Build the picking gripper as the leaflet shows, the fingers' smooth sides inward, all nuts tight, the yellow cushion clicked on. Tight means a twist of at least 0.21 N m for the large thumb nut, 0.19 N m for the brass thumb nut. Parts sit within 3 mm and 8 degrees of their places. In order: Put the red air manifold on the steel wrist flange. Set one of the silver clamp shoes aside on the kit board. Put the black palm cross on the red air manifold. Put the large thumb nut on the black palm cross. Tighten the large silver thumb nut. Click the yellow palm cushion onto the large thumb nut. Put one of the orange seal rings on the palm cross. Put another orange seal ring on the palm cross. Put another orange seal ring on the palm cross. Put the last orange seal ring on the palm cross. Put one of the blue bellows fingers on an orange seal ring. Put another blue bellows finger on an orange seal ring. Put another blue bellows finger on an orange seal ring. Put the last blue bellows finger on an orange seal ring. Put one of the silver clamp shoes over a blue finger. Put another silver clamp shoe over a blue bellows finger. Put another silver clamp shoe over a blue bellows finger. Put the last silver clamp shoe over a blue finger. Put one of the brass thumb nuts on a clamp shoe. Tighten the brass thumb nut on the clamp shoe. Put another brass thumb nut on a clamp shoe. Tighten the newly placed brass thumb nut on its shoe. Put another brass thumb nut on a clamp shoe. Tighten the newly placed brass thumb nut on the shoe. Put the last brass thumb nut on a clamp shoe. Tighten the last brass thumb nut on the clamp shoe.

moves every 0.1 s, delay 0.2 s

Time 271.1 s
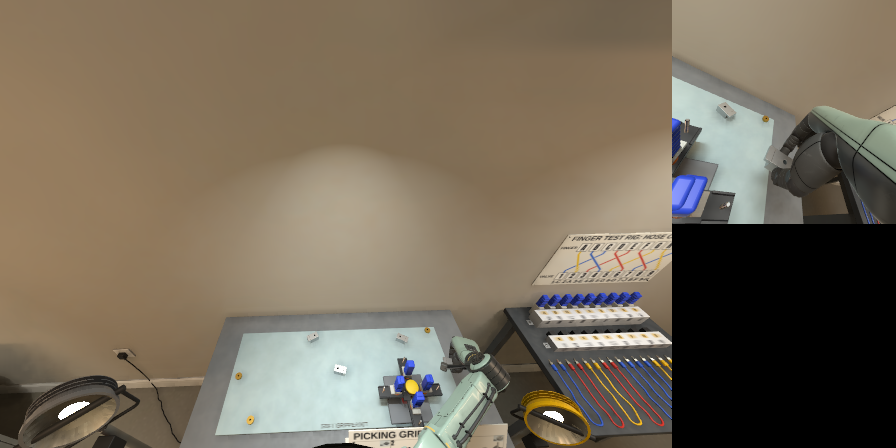C536 R602727349501600501527499596009t520538648i521577649m508554576r487551568e532664266

R478494474499483501500
R482506480499487501500
R486517487500491501500
R489520494
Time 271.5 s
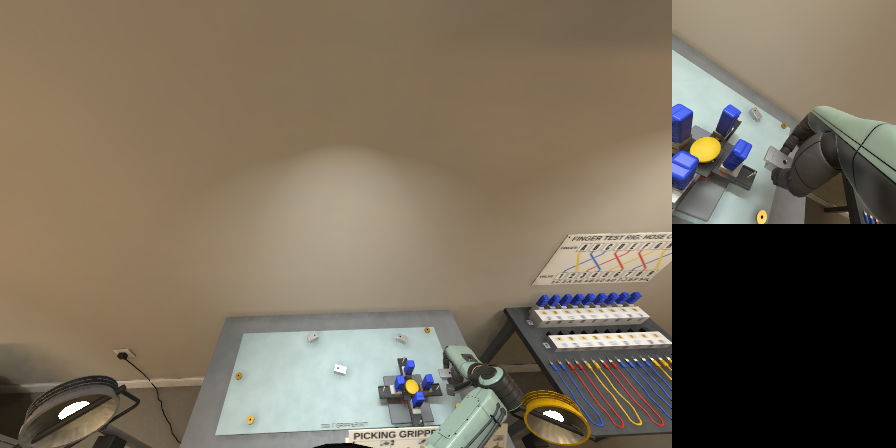C536 R593722337501600500503500600009t520538648i521577649m508554576r487551568e526667259

R490516498
R493509500499500501500
hold
hold
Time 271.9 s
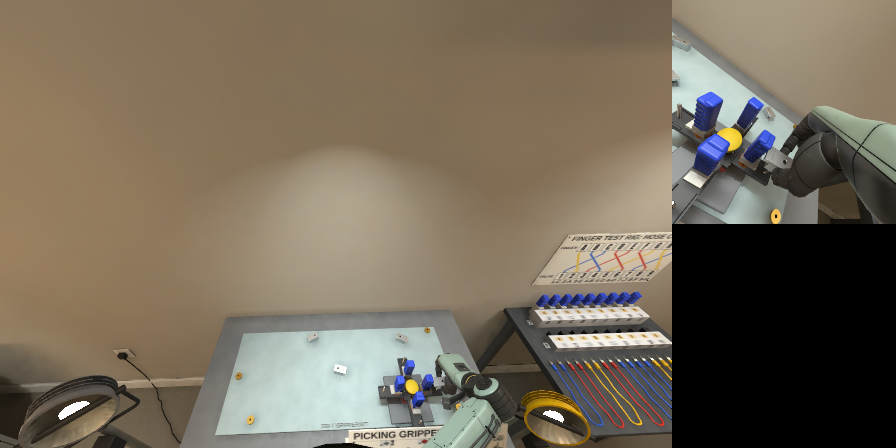C536 R588729335500600500497500600009t520538648i521577649m508554576r487551568e523668256

hold
hold
R501500500501501500500
R501500499503502501500
R501500499504503502500
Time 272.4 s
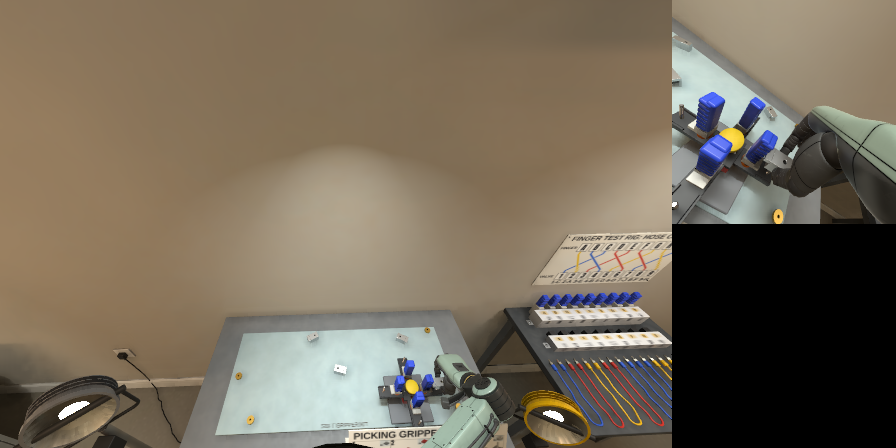C536 R588730335500600499497501600009t520538648i521577649m508554576r487551568e523668257

R501502500
R500504500
R500505500
R500505500
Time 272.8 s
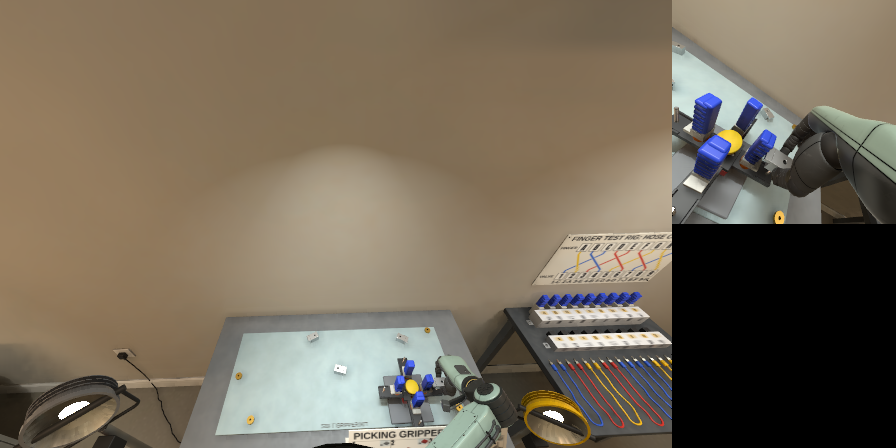C536 R588730335498600503501497600009t520538648i521577649m508554576r487551568e522669256

R500505500
R500505500t503516496r500500499
R500504500
R500504500
